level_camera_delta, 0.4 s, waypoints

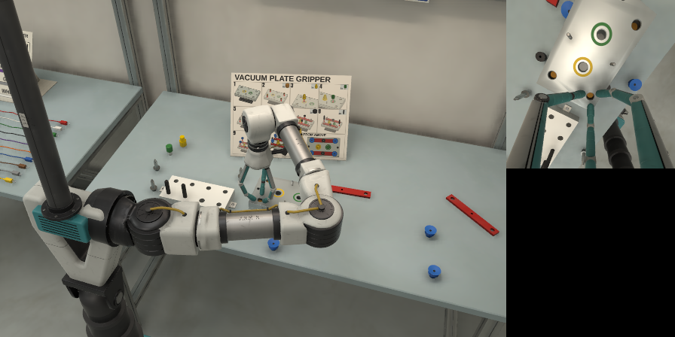R -4 1146 1095, 1 100 -2, -29 -2 -96, 24, tips 0 -18 199, 16 9 199, -16 9 199. Base. Camera 1246, -2 68 73, 100 2 0

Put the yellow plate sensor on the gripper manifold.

R488489515500493500505t500497500i503502500m497502500 B500500500
